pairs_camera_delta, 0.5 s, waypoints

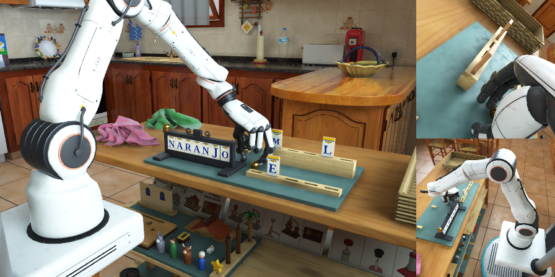R 142 62 1148, 1 96 29, 87 14 -48, 37, tips 21 37 176, 33 95 178, 9 95 178, -14 57 94, -30 56 84. Camera 425, -1 -96 -29

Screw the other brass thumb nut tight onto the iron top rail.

position x=-1 y=-9 z=-3 rotation rx=+0.0 ry=+0.0 rz=-0.1 grip=+1 thumb thumb_x=+0 thumb_y=+0 thumb_z=+0 index index_x=+0 index_y=+0 index_z=+0 middle middle_x=+0 middle_y=+1 middle_z=+0 ring ring_x=+0 ring_y=+0 ring_z=+0 little little_x=+0 little_y=+0 little_z=+0
